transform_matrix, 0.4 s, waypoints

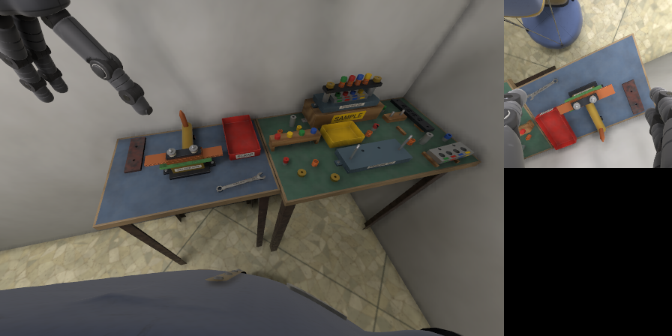R 329 350 377, 0 0 -100, 0 100 0, 152, tips 0 -92 177, 15 90 178, -15 90 178. Base. Camera 125 19 555, 58 16 -80, 27 -96 0
matrix: -1.000 0.000 -0.003 0.329 0.000 1.000 0.000 0.350 0.003 0.000 -1.000 0.377; gripper: 0.152; thumb: 0.000 -0.092 0.177; index: 0.015 0.090 0.178; middle: -0.015 0.090 0.178
base: 0.000 0.000 0.000

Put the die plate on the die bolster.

matrix: -1.000 -0.009 -0.004 0.332 -0.009 1.000 0.000 0.345 0.004 0.000 -1.000 0.379; thumb: 0.000 -0.087 0.177; index: 0.015 0.085 0.178; middle: -0.015 0.085 0.178
